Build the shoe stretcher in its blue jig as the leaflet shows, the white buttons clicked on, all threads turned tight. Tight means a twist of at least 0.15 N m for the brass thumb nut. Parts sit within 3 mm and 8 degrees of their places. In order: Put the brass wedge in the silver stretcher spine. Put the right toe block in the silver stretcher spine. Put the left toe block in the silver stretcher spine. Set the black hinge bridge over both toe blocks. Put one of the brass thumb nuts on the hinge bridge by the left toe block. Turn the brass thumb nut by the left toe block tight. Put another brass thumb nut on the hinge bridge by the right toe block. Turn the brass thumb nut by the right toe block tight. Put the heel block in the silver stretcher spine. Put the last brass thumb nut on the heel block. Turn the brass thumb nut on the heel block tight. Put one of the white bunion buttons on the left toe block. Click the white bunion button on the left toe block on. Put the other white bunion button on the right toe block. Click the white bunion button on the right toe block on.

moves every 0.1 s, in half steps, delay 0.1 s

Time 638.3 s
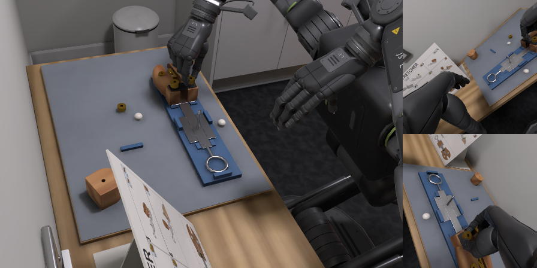C545 R506660454502600501436502423006t515532624i516562626m506545563r490541557l478542552e540615549 L557630396500600500596500529096t515512623i521394624m504394625r487393622l472396602e580604328

R503498500502608501500
R503496500502610501500
R501498498502610501500
R501498498502610501500
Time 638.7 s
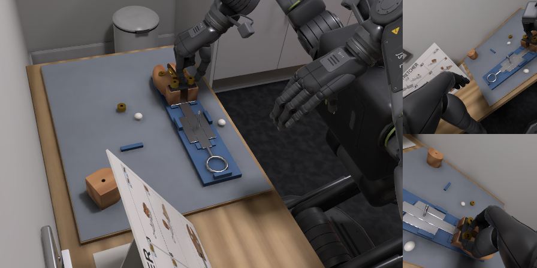C545 R506660454503600499402503483006t515532624i516562626m506545563r490542556l478542551e538604540 L557630396500600500596500529096t515512623i521394624m504394625r487393622l472396602e580604328

R501496498502608501500
R503496500502610501500
R503498500502610501500
R503498500503608500500
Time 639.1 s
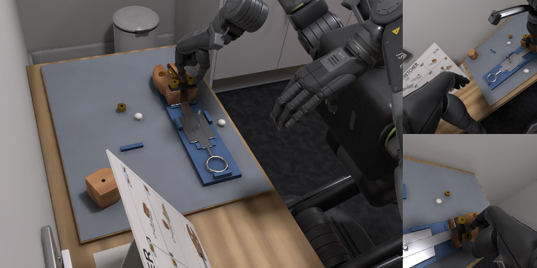C545 R506660454501600497414503551007t515532624i516561625m506545563r490542556l478542551e535592521 L557630396500600500596500529096t515512623i521394624m504394625r487393622l472396602e580604328

R501498498503602500500
R501496498503596500500
R501496498502578501500
R503498500500558500500
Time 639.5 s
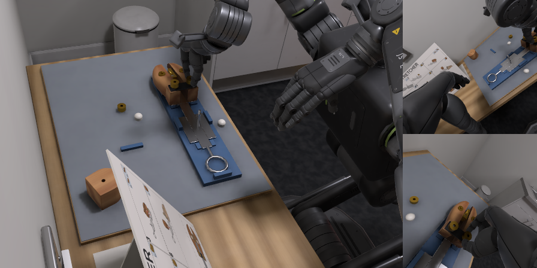C545 R506659454500600498462502593007t515532624i516561625m506545563r490542556l478542551e532589506 L557630396500600500596500529096t515512623i521394624m504394625r487393622l472396602e580604328

R503498500500532500500
hold
hold
Ri501490496r500501500
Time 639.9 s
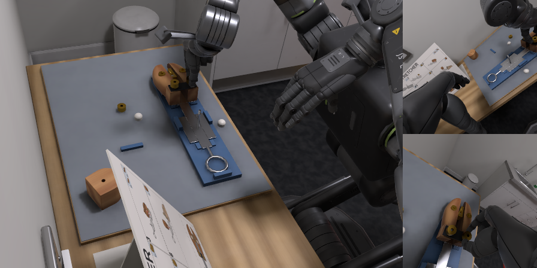C545 R506660454499600498481502598006t515532624i516562626m506545563r490542556l478542551e531589501 L557630396500600500596500529096t515512623i521394624m504394625r487393622l472396602e580604328

Rt501505499i501495499
R501496498500498500500t499500500i500500501r500499500
R501492498500482500500t500499500i500501500r500499500
R502486501501462498500t500498500i500501499e510492516
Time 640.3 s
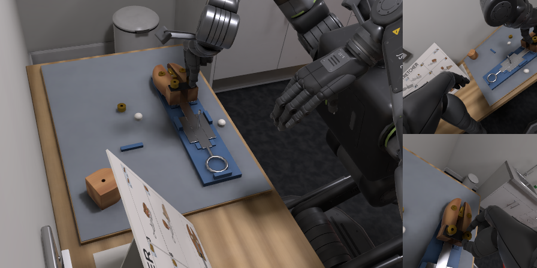C545 R506659454499600498480502598008t515531624i515564626m506545562r490542556l478542551e531589501 L557630396500600500596500529096t515512623i521394624m504394625r487393622l472396602e580604328

R502484501503434500500t500497500i500501499
R502482501502414501500t500496500i500502500
R502490501502394501500t500498500i500502500
R502494501500382500500i500502500m500499505r500500503l500499504
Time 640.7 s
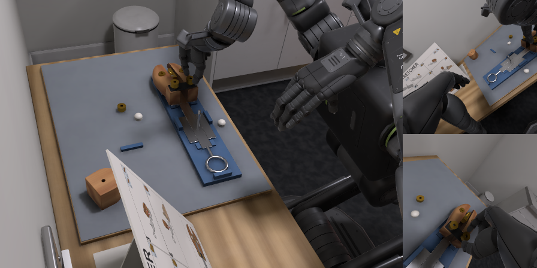C545 R506657454500600499439501580012t515528624i515565626m506545562r490542556l478542551e533588507 L557630396500600500596500529096t515512623i521394624m504394625r487393622l472396602e580604328

R502498501502374501500m500499506r500499503l500499503e500562617
R502498501502372501500t501499500m500499505r500499507l501498505
R502498501502370501500m500500503l500500503
R502498501500372500500m500500502l500501503e521592619
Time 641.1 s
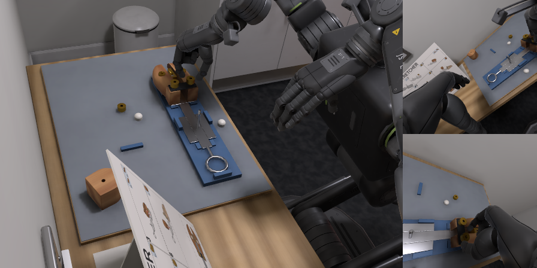C545 R506657454501600500401500510013t515527624i515567625m506543568r490541562l478540555e533598527 L557630396500600500596500529096t515512623i521394624m504394625r487393622l472396602e580604328

R503498503499378502500m500500502r500500502l500500502
R503498503499384502500m500500502r500500502
R502498501498388499500m500500502e515568551
R500498500498390499500m500500502l501500501e500562528
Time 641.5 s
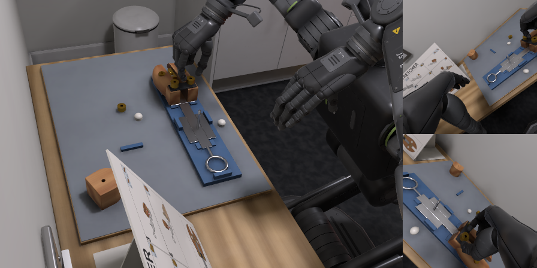C545 R506657454499600501423500436014t515527624i515567625m507543571r490541565l478540558e537614546 L557630396500600500596500529096t515512623i521394624m504394625r487393622l472396602e580604328

R500498497498390499500m500500502e476568507
R501498498498386499500m500500502e458572488
R503500500498380499500l500499501
R503500500500376500500m500501501
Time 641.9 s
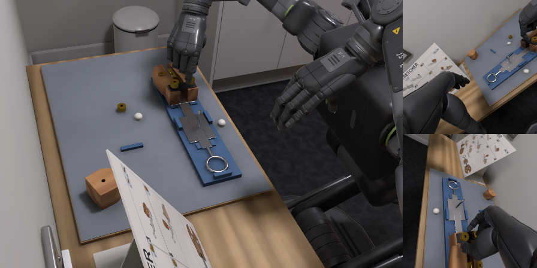C545 R506657454500600501485500401014t515527624i515567625m507543573r490541566l479540559e534627549 L557630396500600500596500529096t515512623i521394624m504394625r487393622l472396602e580604328

R503498497500372500500
R503498497500370500500e433504414
R503498497500370500500
R503500500500370500500e443488399
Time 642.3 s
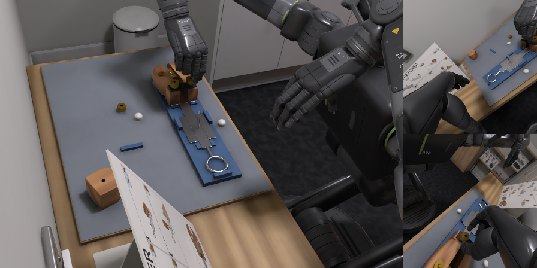C545 R506657454500600500563500422014t515527624i515567625m507544574r490541566l479539560e523632538 L557630396500600500596500529096t515512623i521394624m504394625r487393622l472396602e580604328

R504502498503374500500
R503504500503388500500e464484411
R503506497503400500500e481458425
R503508500502414501500e502420444
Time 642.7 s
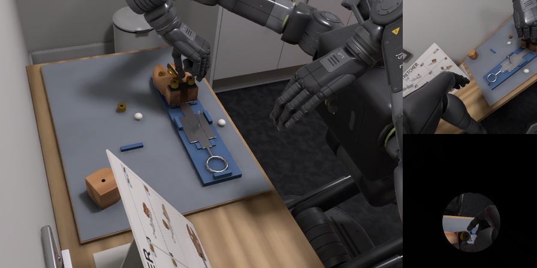C545 R506658454500600499599499488014t515527624i515567625m507544574r490541566l479539560e514631520 L557630396500600500596500529096t515512623i521394624m504394625r487393622l472396602e580604328

R503506500502428501500e515408453
R503504503502452501500e515428466
R502502501502476501500
hold
